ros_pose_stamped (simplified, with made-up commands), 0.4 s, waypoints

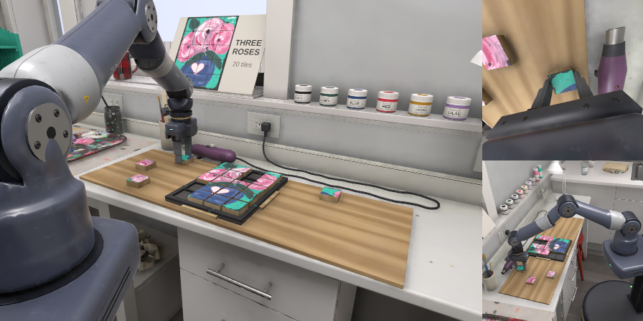R 685 -78 30, 1 0 -100, 91 -42 1, 44. Base. Camera -275 -266 381, 94 0 -35, 0 -100 1
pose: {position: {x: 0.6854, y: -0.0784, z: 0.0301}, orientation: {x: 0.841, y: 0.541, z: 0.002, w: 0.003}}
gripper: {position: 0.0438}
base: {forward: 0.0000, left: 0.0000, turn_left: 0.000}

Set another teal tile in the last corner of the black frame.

pose: {position: {x: 0.6672, y: -0.0820, z: 0.0607}, orientation: {x: 0.843, y: 0.539, z: 0.003, w: 0.001}}
gripper: {position: 0.0339}
